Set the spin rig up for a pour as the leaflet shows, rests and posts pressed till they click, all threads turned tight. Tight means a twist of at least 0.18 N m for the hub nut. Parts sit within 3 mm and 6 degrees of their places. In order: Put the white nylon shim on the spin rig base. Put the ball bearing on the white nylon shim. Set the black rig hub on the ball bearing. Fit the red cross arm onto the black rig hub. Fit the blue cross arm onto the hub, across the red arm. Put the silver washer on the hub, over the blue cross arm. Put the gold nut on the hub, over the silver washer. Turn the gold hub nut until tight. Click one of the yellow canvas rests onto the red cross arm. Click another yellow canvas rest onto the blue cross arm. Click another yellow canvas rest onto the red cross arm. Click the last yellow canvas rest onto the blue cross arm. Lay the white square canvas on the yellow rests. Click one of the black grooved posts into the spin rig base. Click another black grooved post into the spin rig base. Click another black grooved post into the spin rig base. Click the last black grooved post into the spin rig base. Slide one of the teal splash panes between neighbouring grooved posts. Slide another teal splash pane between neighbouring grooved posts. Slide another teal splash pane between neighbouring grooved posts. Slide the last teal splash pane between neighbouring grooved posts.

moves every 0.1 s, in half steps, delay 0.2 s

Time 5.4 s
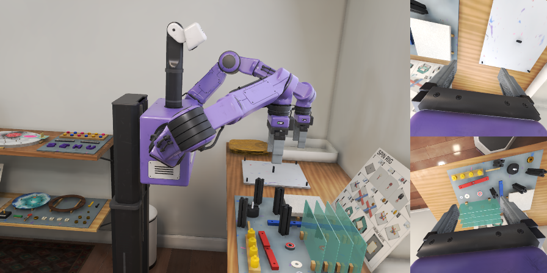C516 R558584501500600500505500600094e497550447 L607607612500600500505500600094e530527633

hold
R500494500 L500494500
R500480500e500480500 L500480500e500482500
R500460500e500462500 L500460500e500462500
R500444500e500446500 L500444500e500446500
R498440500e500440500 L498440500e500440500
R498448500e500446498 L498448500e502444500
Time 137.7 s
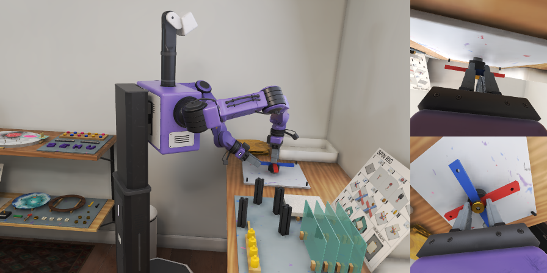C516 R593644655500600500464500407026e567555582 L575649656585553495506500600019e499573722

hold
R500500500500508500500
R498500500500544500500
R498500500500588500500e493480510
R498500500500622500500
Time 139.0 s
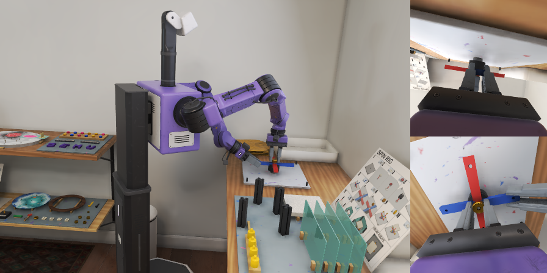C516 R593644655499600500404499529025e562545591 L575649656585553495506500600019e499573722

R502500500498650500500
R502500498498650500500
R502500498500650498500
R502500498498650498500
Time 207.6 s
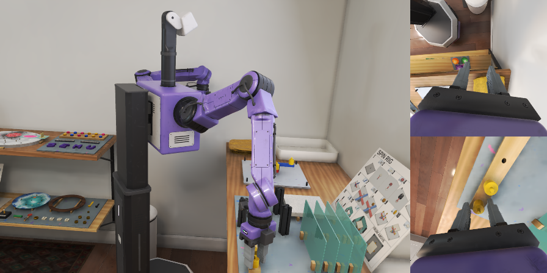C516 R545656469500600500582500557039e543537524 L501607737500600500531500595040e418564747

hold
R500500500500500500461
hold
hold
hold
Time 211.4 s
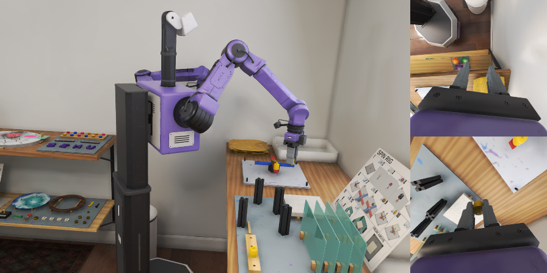C516 R597623600500600499559501581022e531516601 L501607737500600500531500595040e418564747

R508502660502490500500e525526517
R502506660502490500500e527532521
R500508660502490500500e529540526
R494512659502488500500e532548530
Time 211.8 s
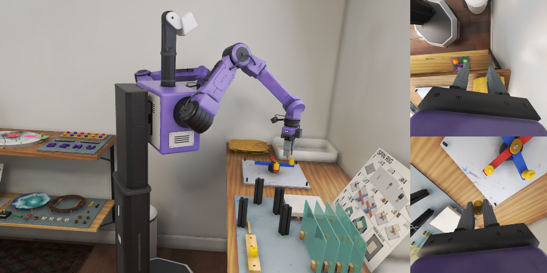C516 R599623624500600499554501584022e535520604 L501607737500600500531500595040e418564747

R490518659502488500500e536556532
R486524657502488500500e538564534
R484532655502490500500e538576538
R481542641502490498500e538582538
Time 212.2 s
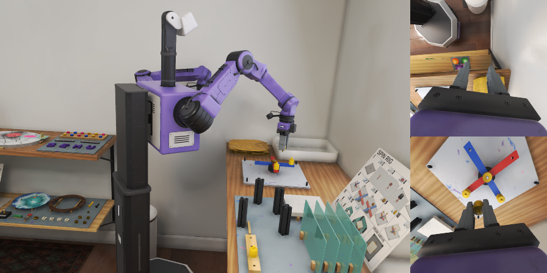C516 R598625648499600499549501587022e540528609 L501607737500600500531500595040e418564747

R482554623e534588538
R485558593502494498500e528580533
R489554559e523564523
R493542528
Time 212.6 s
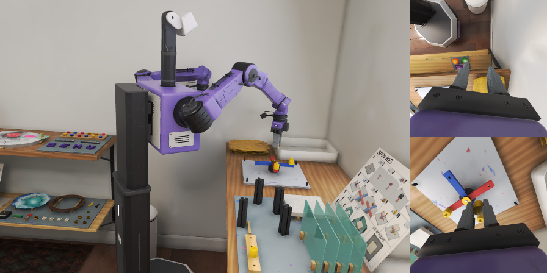C516 R595630667500600499545501589022e544537613 L501607737500600500531500595040e418564747

hold
R500512502
hold
hold
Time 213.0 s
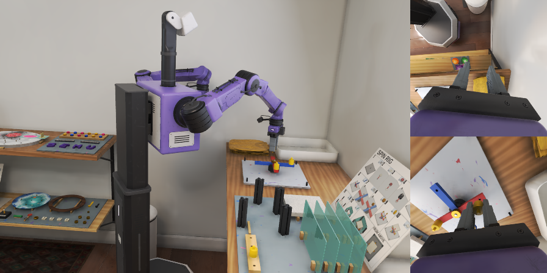C516 R594637675500600500544500590022e546545616 L501607737500600500531500595040e418564747

R500500500
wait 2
R504510500498502500500
R506520500498504500500
R508530500
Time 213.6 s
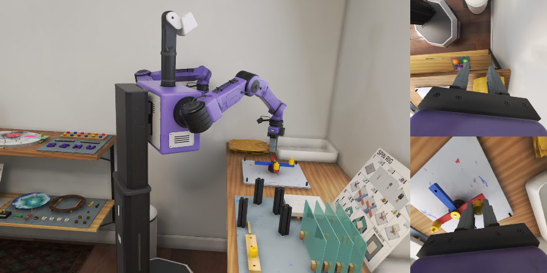C516 R594638675500600500544500590022e547546616 L501607737500600500531500595040e418564747

R504530500
R504526500
R500524498
R500520498
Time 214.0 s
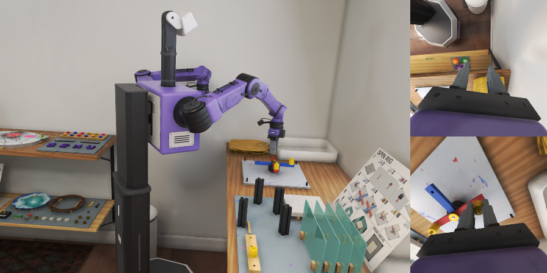C516 R595641675500600499545501589022e547549617 L501607737500600500531500595040e418564747

R500516500
hold
R500508498500500500500
hold
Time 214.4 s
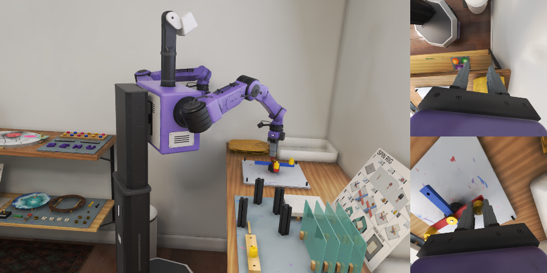C516 R595644675500600500546500589022e548550617 L501607737500600500531500595040e418564747

hold
hold
R498502500498498500500
R496504502494496500500e504514502
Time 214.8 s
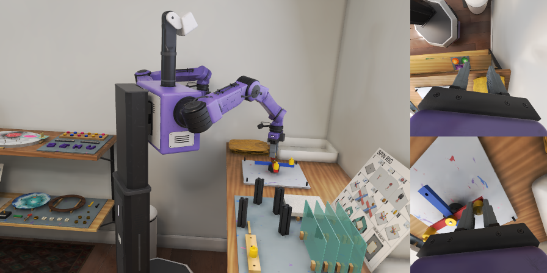C516 R595645675500600500546500589022e548551617 L501607737500600500531500595040e418564747

R496508502490496501500e504524506
R498510502490498501500e506530508
R500512502490500501500e503532510
R500516500492500500500
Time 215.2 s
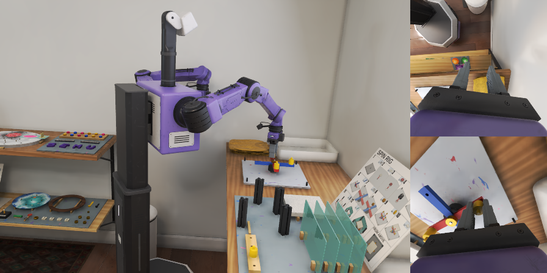C516 R594646675500600496544504590022e548553618 L501607737500600500531500595040e418564747

R500518500494500500500
R500522500494500500500
R500524498
R500526498496500502500
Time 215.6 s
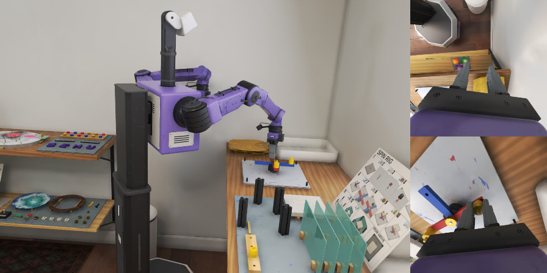C516 R594647675500600492544507590022e548557619 L500607737500600500531500595040e418564747

R500526498
R500522498
R500514498502500502500
R500506498504500500500
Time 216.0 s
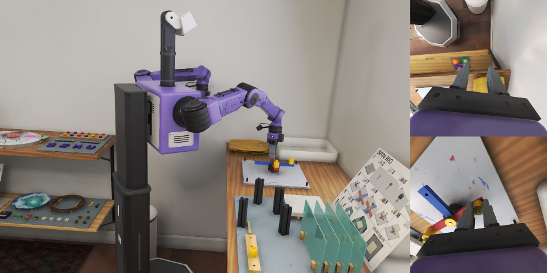C516 R594647676500600491544508589022e548559620 L500607737500600500531500595040e418564747

R500498496508500500500
R500494496510500499500
R500490496512500499500
R500488496514500499500
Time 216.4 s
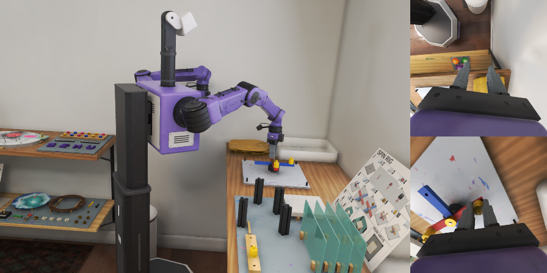C516 R594647676500600493544506589022e548557619 L501607737500600500531500595040e418564747

R500488496
R500488498508500500500
hold
hold
